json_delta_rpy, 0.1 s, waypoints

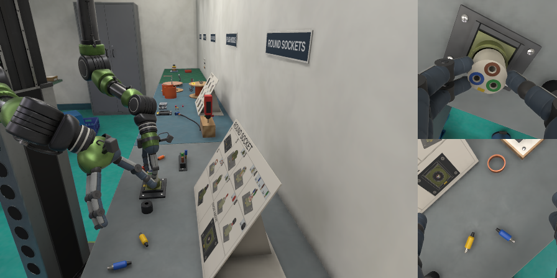R 491 -308 200, 55 -12 -83, -30 -95 -6, 126, tips 0 -75 146, 12 74 147, -12 74 147. L 377 28 76, -4 3 -100, 65 -76 -5, 32, tips 0 27 144, 12 -23 146, -12 -23 146. Base. Camera 777 -728 531, -23 90 -37, 97 24 0

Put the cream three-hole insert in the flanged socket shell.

{"right": {"position": {"x": 0.0, "y": 0.9, "z": 0.3}, "rotation": {"roll": 0.1, "pitch": 0.2, "yaw": 0.0}}, "left": {"position": {"x": -0.7, "y": 0.2, "z": -8.8}, "rotation": {"roll": -0.2, "pitch": -0.3, "yaw": -0.1}, "grip": 0.14, "thumb": {"thumb_x": 0.0, "thumb_y": -19.6, "thumb_z": -6.0}, "index": {"index_x": 0.0, "index_y": 15.8, "index_z": -5.1}, "middle": {"middle_x": 0.0, "middle_y": 15.8, "middle_z": -5.2}}, "base": {"forward": -0.2, "left": -0.3, "turn_left": 0.0}}
